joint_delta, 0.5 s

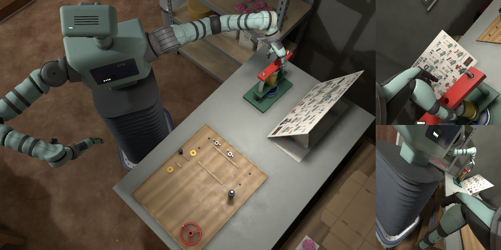R joints 61 80 -65 121 148 -77 -38, 311 -199 177, -27 0 -96, -25 97 7, 81, tips 13 -10 103, 18 89 104, 3 90 105. L joints -29 57 72 97 104 -104 25, 207 699 268, 1 1 -100, -89 -45 -1, 52, tips 13 4 104, 13 -83 106, 5 -37 62. Torso joints 247. Base. Camera 976 129 1447, -44 8 -89, 28 96 -6

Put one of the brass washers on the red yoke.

R499499499499499501499500 L520558417614505519629477t500483489i501516490m500500500 T501 B500500500
